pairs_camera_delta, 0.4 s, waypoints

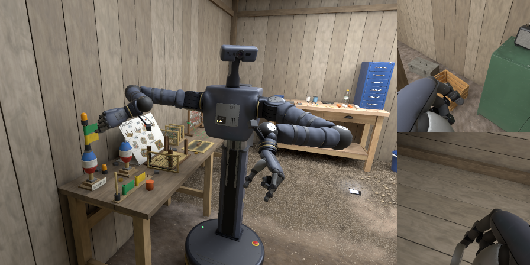R -430 -12 1026, -83 38 41, -32 27 -91, 18, tips 15 24 124, 15 69 125, 7 45 63, -10 43 56, -22 42 51. L 177 178 718, -57 82 -10, -52 -26 81, 49, tips 15 -3 124, 15 -90 125, 6 -44 74, -10 -40 66, -21 -39 59. Base. Camera 1428, 2 -96 -29

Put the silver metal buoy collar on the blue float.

R: position x=-1 y=-2 z=+4 rotation rx=-0.2 ry=+0.0 rz=+0.0 grip=-16 thumb thumb_x=+1 thumb_y=+16 thumb_z=-4 index index_x=+2 index_y=-15 index_z=-4 middle middle_x=+0 middle_y=+0 middle_z=+1 ring ring_x=+0 ring_y=-1 ring_z=+0 little little_x=+1 little_y=+0 little_z=+0 | L: position x=-2 y=-3 z=+2 rotation rx=-0.2 ry=+0.0 rz=+0.0 grip=+1 thumb thumb_x=+0 thumb_y=+0 thumb_z=+0 middle middle_x=+0 middle_y=+0 middle_z=-1 ring ring_x=+0 ring_y=+0 ring_z=+0 little little_x=+0 little_y=+0 little_z=+0 | base forward=+0 left=+0 turn_left=-8.4
